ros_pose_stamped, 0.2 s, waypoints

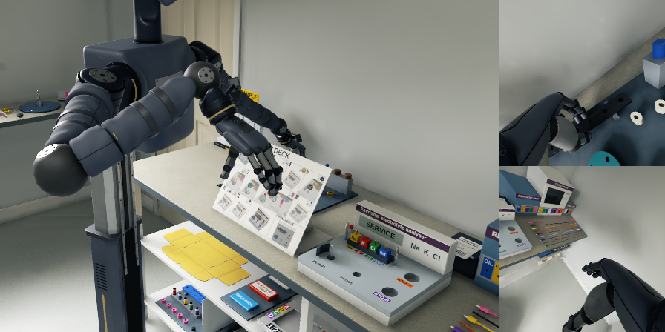R 486 -256 459, 0 0 -100, 100 0 0, 96, tips 15 -12 123, 21 106 124, 4 106 125, -13 107 122, -28 104 102. L 174 832 31, 0 0 -100, -39 -92 0, 19, tips 15 -30 125, 24 -64 125, 6 -64 125, -10 -40 64, -21 -40 58. Base. Camera 907 -1123 894, -41 83 -39, 89 45 3
right_pose: {position: {x: 0.4859, y: -0.2564, z: 0.4593}, orientation: {x: -0.707, y: -0.707, z: 0.000, w: 0.000}}
right_gripper: {position: 0.0960}
right_thumb: {thumb_x: 0.0149, thumb_y: -0.0121, thumb_z: 0.1230}
right_index: {index_x: 0.0211, index_y: 0.1056, index_z: 0.1242}
right_middle: {middle_x: 0.0040, middle_y: 0.1063, middle_z: 0.1253}
right_ring: {ring_x: -0.0125, ring_y: 0.1067, ring_z: 0.1216}
right_little: {little_x: -0.0281, little_y: 0.1044, little_z: 0.1022}
left_pose: {position: {x: 0.1741, y: 0.8316, z: 0.0307}, orientation: {x: 0.980, y: -0.200, z: 0.001, w: 0.001}}
left_gripper: {position: 0.0191}
left_thumb: {thumb_x: 0.0149, thumb_y: -0.0299, thumb_z: 0.1245}
left_index: {index_x: 0.0238, index_y: -0.0642, index_z: 0.1253}
left_middle: {middle_x: 0.0062, middle_y: -0.0638, middle_z: 0.1253}
left_ring: {ring_x: -0.0101, ring_y: -0.0402, ring_z: 0.0641}
left_little: {little_x: -0.0211, little_y: -0.0395, little_z: 0.0583}
base: {forward: 0.0000, left: 0.0000, turn_left: 0.000}

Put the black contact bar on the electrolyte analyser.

right_pose: {position: {x: 0.4860, y: -0.2565, z: 0.4593}, orientation: {x: -0.707, y: -0.707, z: 0.000, w: 0.000}}
right_thumb: {thumb_x: 0.0149, thumb_y: -0.0120, thumb_z: 0.1231}
left_pose: {position: {x: 0.1734, y: 0.8310, z: 0.0315}, orientation: {x: 0.980, y: -0.200, z: 0.001, w: 0.001}}
left_gripper: {position: 0.0041}
left_thumb: {thumb_x: 0.0168, thumb_y: -0.0509, thumb_z: 0.1173}
left_index: {index_x: 0.0219, index_y: -0.0552, index_z: 0.1223}
left_middle: {middle_x: 0.0062, middle_y: -0.0529, middle_z: 0.1210}
left_ring: {ring_x: -0.0101, ring_y: -0.0402, ring_z: 0.0611}
left_little: {little_x: -0.0201, little_y: -0.0395, little_z: 0.0553}
